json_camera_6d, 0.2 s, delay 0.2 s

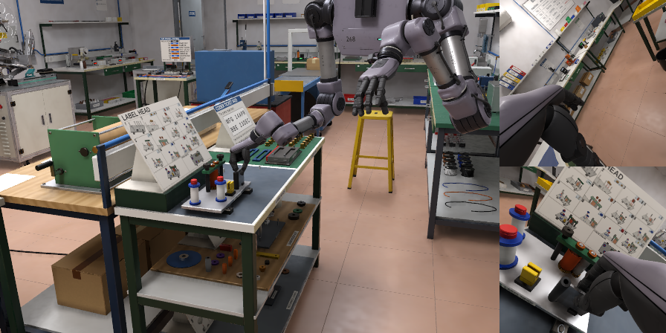R -40 17 1731, -6 96 29, -93 -16 32, 3, tips 15 36 125, 21 53 126, 5 54 125, -12 43 56, -28 41 51. L 320 -146 1202, 4 99 9, 76 -9 64, 96, tips 15 12 123, 26 -105 124, 5 -106 125, -16 -106 122, -40 -102 103. Base. Camera 1424, -2 -95 -30
{"right": {"position": [-0.040, 0.017, 1.731], "rotation": [-0.351, 0.246, -0.903, -0.934, -0.157, 0.320], "gripper": 0.003, "thumb": [0.015, 0.036, 0.125], "index": [0.021, 0.053, 0.126], "middle": [0.005, 0.054, 0.125], "ring": [-0.012, 0.043, 0.056], "little": [-0.028, 0.041, 0.051]}, "left": {"position": [0.320, -0.146, 1.202], "rotation": [-0.643, -0.044, 0.764, 0.764, -0.094, 0.638], "gripper": 0.096, "thumb": [0.015, 0.012, 0.123], "index": [0.026, -0.105, 0.124], "middle": [0.005, -0.106, 0.125], "ring": [-0.016, -0.106, 0.122], "little": [-0.040, -0.102, 0.103]}, "base": [0.000, 0.000, 0.000]}

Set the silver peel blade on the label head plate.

{"right": {"position": [-0.040, 0.018, 1.731], "rotation": [-0.351, 0.246, -0.903, -0.934, -0.156, 0.321], "gripper": 0.010, "thumb": [0.015, 0.031, 0.125], "index": [0.021, 0.061, 0.126], "middle": [0.005, 0.060, 0.125], "ring": [-0.012, 0.043, 0.058], "little": [-0.028, 0.040, 0.052]}, "left": {"position": [0.320, -0.146, 1.202], "rotation": [-0.643, -0.044, 0.764, 0.764, -0.095, 0.638], "gripper": 0.096, "thumb": [0.015, 0.012, 0.123], "index": [0.026, -0.105, 0.124], "middle": [0.005, -0.106, 0.125], "ring": [-0.016, -0.106, 0.122], "little": [-0.040, -0.102, 0.103]}, "base": [0.000, 0.000, 0.000]}
